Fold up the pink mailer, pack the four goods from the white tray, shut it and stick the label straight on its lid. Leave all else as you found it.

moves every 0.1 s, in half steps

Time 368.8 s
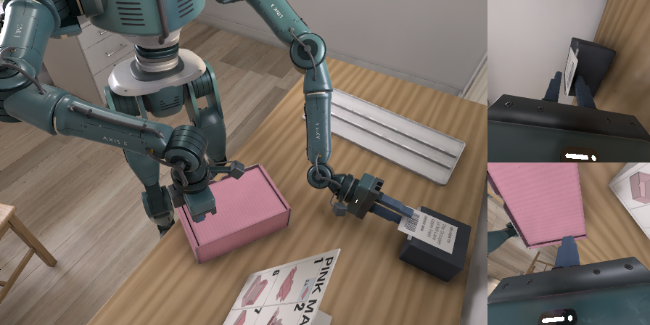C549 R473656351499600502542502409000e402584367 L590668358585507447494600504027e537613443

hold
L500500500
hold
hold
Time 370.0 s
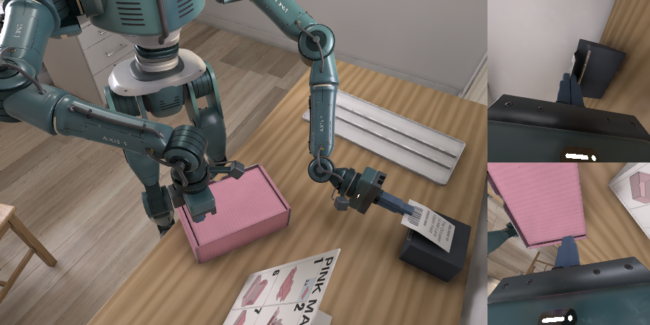C549 R473656351499600502542502409000e402584367 L590662359585507447494600505000e542608444

L495452502
L497468503
hold
hold
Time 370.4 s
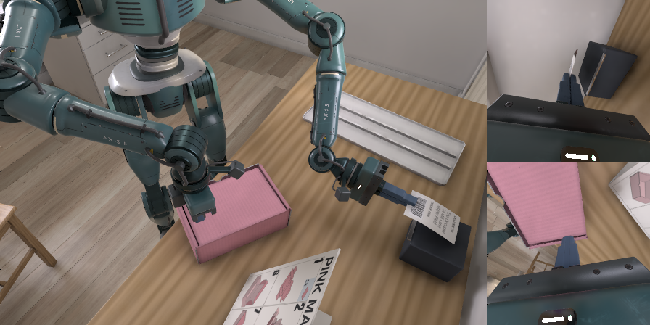C549 R473656351499600502542502409000e402584367 L589655359585507447494600505000e546603447

hold
L458496514498506499500e512484507
L416492529498512499500e525474518
L402488537500514500500e524478520
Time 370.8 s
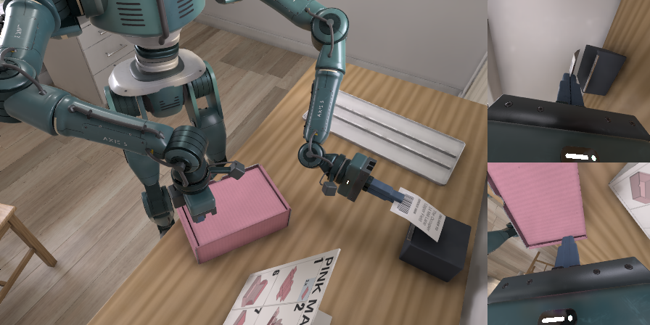C549 R473656351499600502542502409000e402584367 L580654362582507443494600504000e549600448

L402488537500514500500e517486517
L403488535500514500500e511490511
L403490535500514500500e508492507
L403490535501516498500e505508510
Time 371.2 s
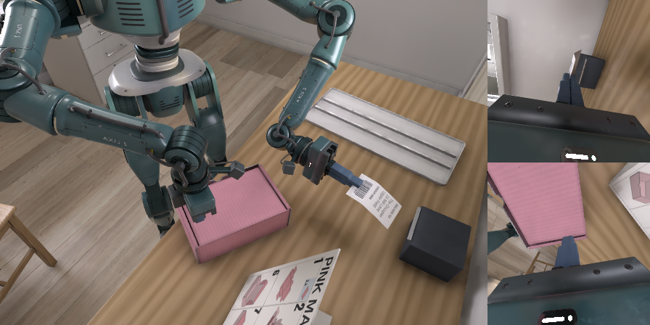C549 R473656351499600502542502409000e402584367 L558652371575508434494600505000e552597451

L403488535499514497500e502518511
L399490534498514499500
L397494526500516500500e489524496
L396498519500516500500e481534493
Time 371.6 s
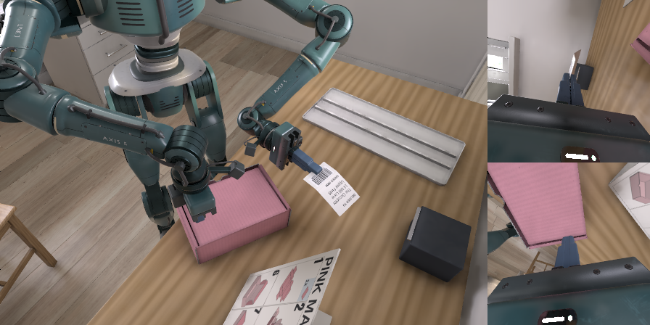C549 R473656351499600502542502409000e402584367 L536649378567508426495600506000e551602452

L394502512498518499500e474544490
L395506506499518497500e467546485
L393510499501518498500e459544478
L393512493500518500500e453548482
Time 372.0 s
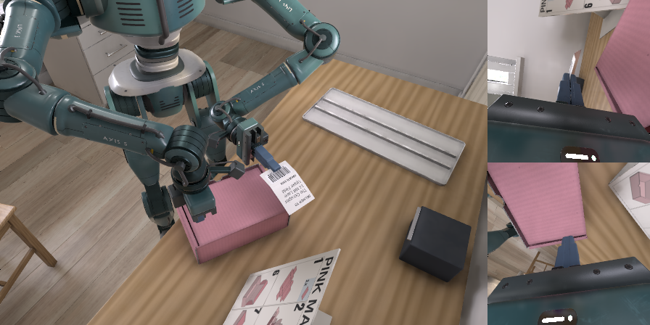C549 R473656351499600502542502409000e402584367 L512651379556507418497600506000e544611448

L395514489500518500500
L397518488500518500500
L407522490500518500500
L439530496504512501500
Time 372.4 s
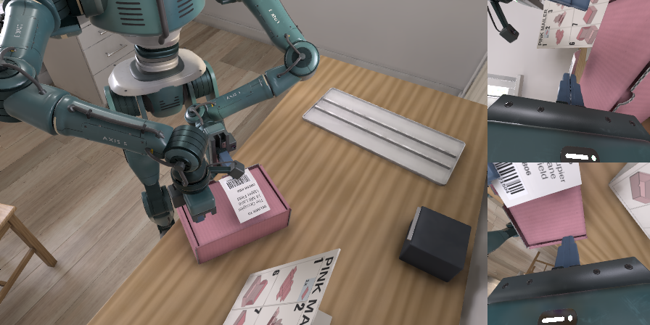C549 R473656351499600502542502409000e402584367 L490654377545507411497600507000e532620444

L473536502506506502500
L491536507505502504500
L495532509505500504500e493508502
L496528509506500502500
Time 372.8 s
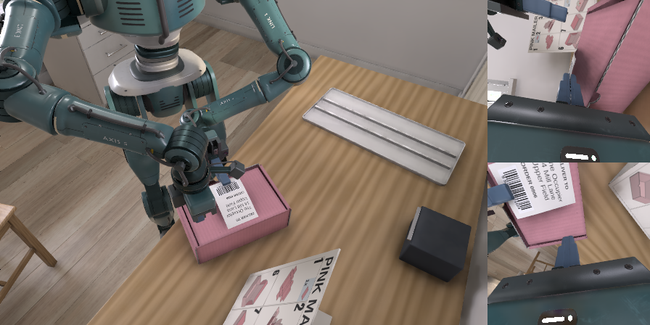C549 R473656351499600502542502409000e402584367 L486662378543512410495599511000e529623444

L498524506506500502500
L499514504
hold
L500500500
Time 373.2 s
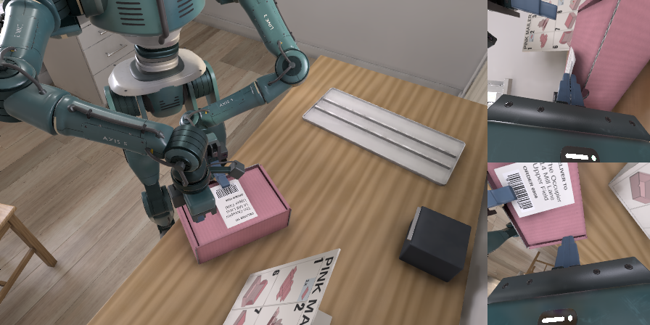C549 R473656351499600502542502409000e402584367 L485665379543514411494599513000e528624444

hold
R506502502
R537508516
R569516531
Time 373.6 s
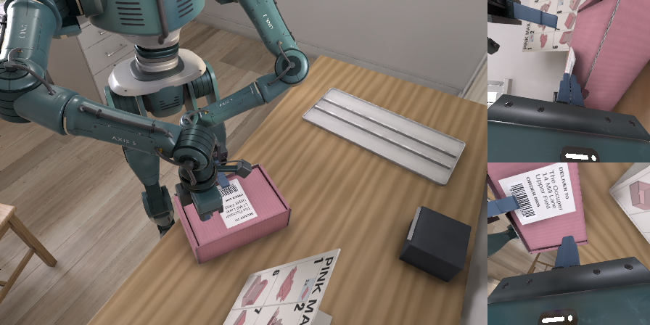C549 R478657353499600502542502409000e405585368 L485665379543514411494599513000e528624444

R582520538 L502500501
R578522537501498503500e581514534
R558534527
R535548516
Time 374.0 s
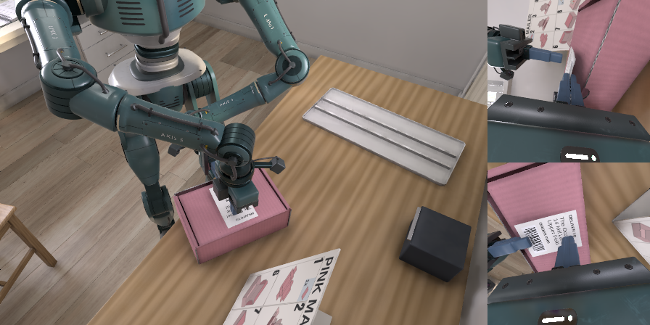C549 R493664360498600503543504410000e422589375 L485665379543514411494599513000e528624444

R515546506
R504530501499500497500
R501520498
hold
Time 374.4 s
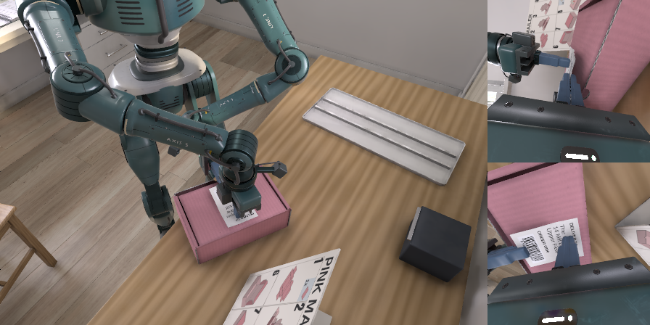C549 R494668361499600503543503410000e425593377 L485665379543514411494599513000e528624444

hold
L499500502500500500514
L499498502500500500508
L497496501501500498511
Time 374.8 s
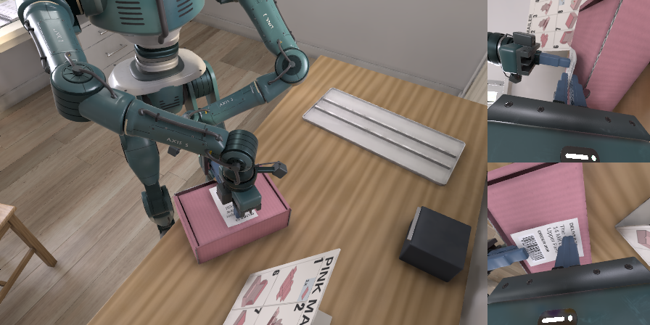C549 R494668361499600503543503410000e425593377 L485665379543514411494599512006e528624444

L497494501
L499494502
L497496507
L493498519e502514511
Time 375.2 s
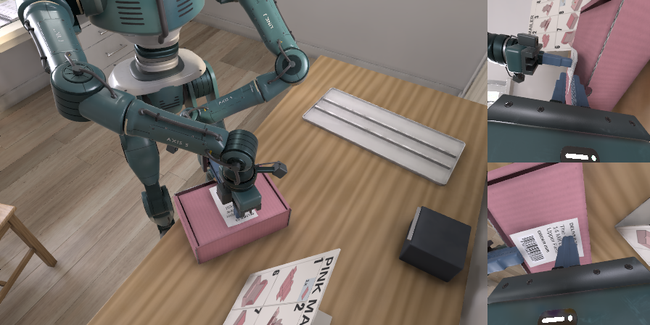C549 R494668361499600502543503410000e425593377 L484663381543514411495599513011e528624444

L489500523e502520518
L489498523e499520519
L488494525e500520522
L492488531e505524530
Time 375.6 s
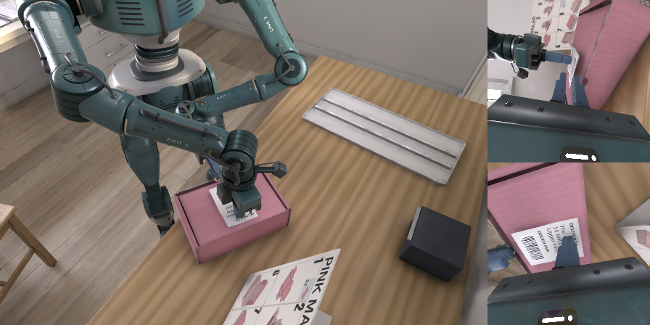C549 R494668361499600502543503410000e425593377 L481662387543514411495599513011e528629449

L521476538e531520553
L552468542e559508575
L575470540e572486573
L587474536e577464562
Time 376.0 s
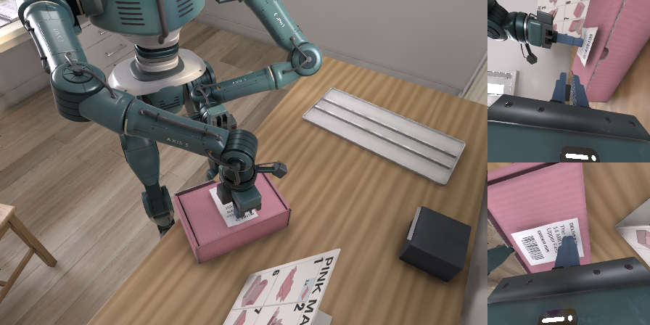C549 R494668361499600502543503410000e425593377 L494655397543514411495599513011e539630463

L589476535e576452560
L582478532e565450558
L551488518
hold
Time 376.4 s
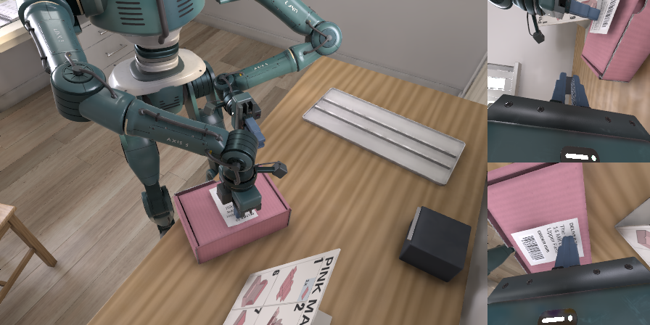C549 R494668361499600502543503410000e425593377 L507651403543514411495599513011e552620474

L503502497
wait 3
L501502498
hold
hold
R498514499
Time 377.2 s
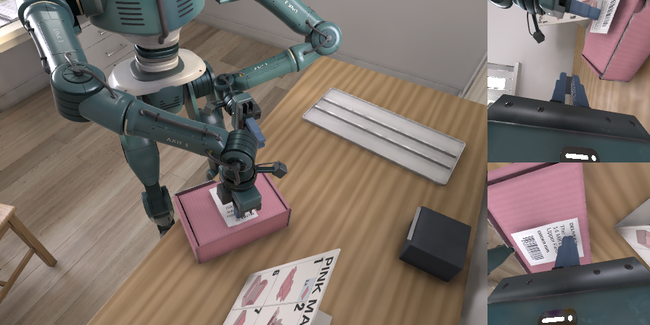C549 R494668361499600502543503410000e425593377 L507651403543514411495599512011e552620474

R496500505
R492486514502500501517
R482482536
R473490554500500500525e467484481
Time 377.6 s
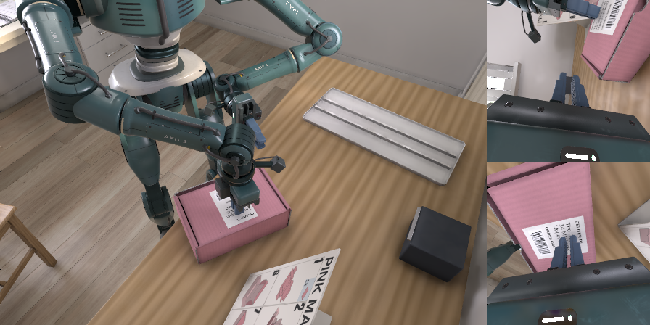C549 R492665364499600503543503410012e421591374 L508652402543514411495599513011e552621474

R470506555e470488484
R478516545
R488522525
R496524509
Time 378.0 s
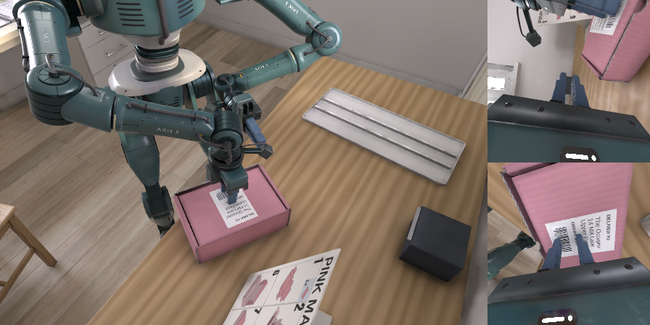C549 R488668374499600502543503410028e417591372 L507651402543514411495599513011e552621474

R497520501
hold
hold
hold
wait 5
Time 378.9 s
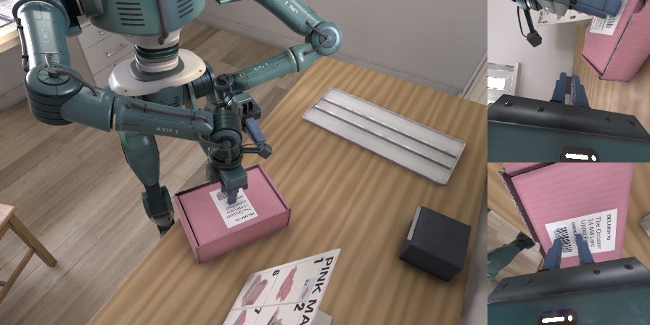C549 R488668374499600501543502410028e416591372 L507651403543514411495599513011e552621474

hold
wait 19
R497494501 L501478498
R491470501504500501508 L503456499500500500513
R471450497 L512456507
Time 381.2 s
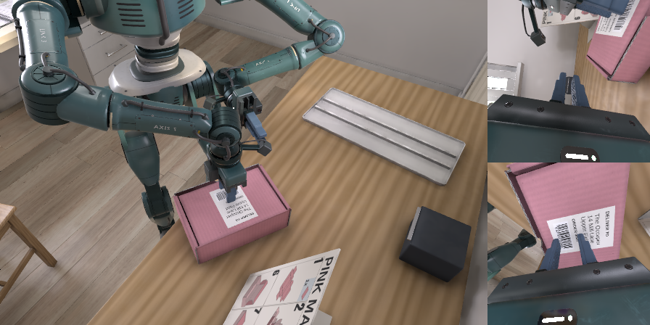C549 R486664374499600503543503410036e415589371 L508645402543514411495599513017e553619474

R444446495500500500514 L521468512500500500527
R421458493e421466476 L526484515
R409468490502500501513e409470480 L526498515500500500522
R403472490e409474486 L528504515
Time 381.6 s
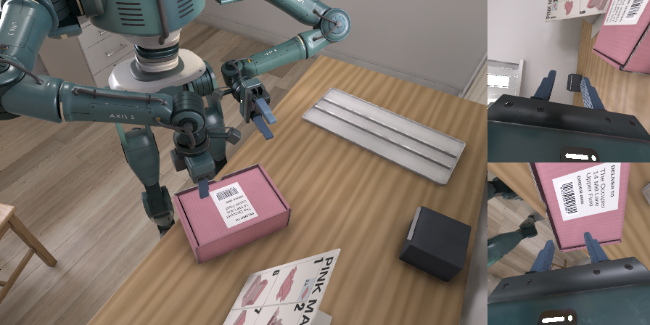C549 R468654372499600503543503410058e399582366 L514643406543514411495599513052e557614480

R401472489501500503513 L528504515500500500518e516478525
R403472490 L528504517
R403472490500500500514 L528506517500500500519
R405472491 L528506517
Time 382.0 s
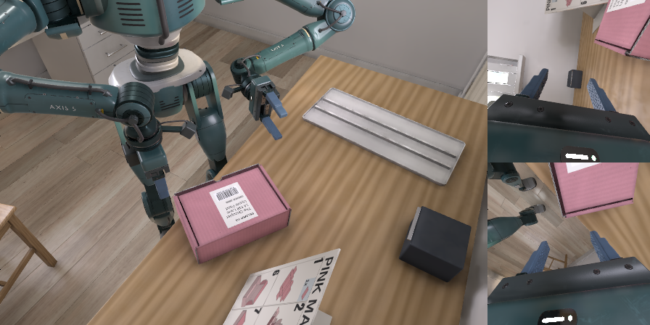C549 R447648370499600502543502410080e377578366 L520644410543514411495599513079e561610487

R411474491 L525504514
R446484496 L516502508
L506502502
R501502498501500503500
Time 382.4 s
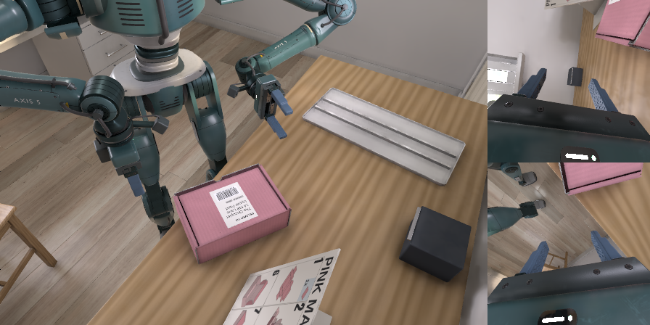C549 R437645369499600502543503410080e364576369 L523644411543514411494599513080e562607491

R501502498
hold
hold
hold
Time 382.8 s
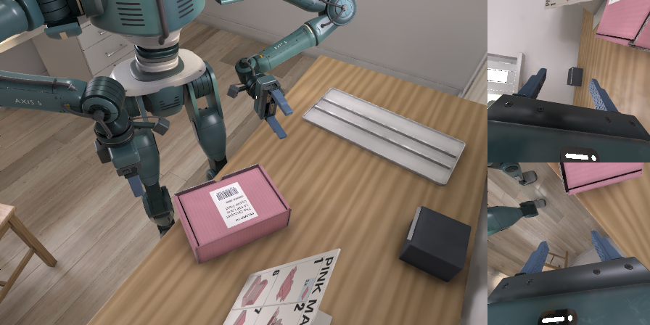C549 R437645369499600503543503410080e364576369 L523644411543514411494599513080e562607491

R500500500
hold
hold
hold
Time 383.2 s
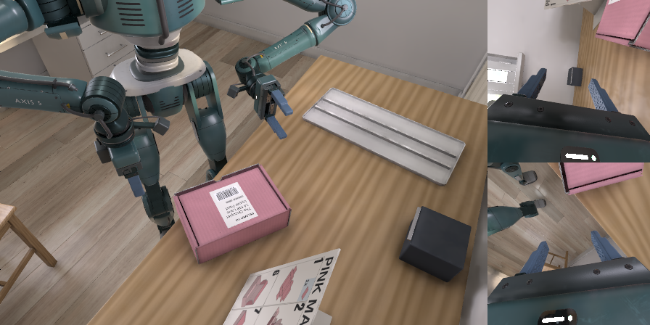C549 R437645369498600503543503410080e364576369 L523644411543514411494599513080e562607491

hold
hold
hold
hold
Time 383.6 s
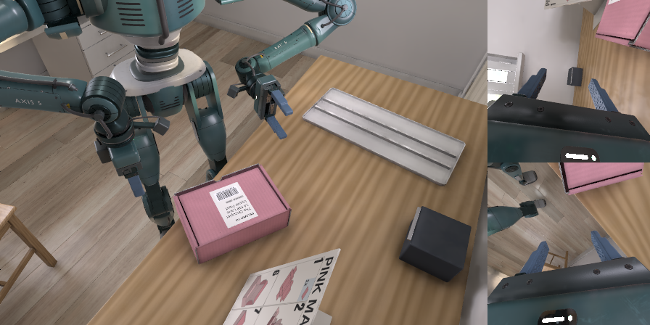C549 R437645369498600503543503410080e364576369 L523644411543514411494599513080e562607491

done
